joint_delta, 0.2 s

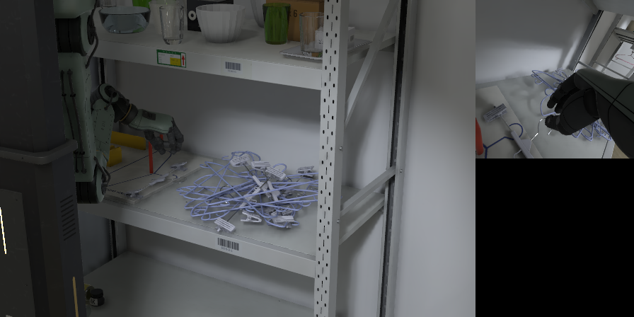R joints -25 4 115 -49 -96 79, 576 49 138, 37 -6 -93, 40 -89 21, 15, tips 20 39 149, 31 74 150, 8 73 149, -13 48 80. Torso joints 621. Base. Camera -1274 -1101 901, 84 41 -35, 44 -90 -1

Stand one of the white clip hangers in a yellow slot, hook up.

R510502437472478649499t500500500i500500500m500500500r500500500 B500500500
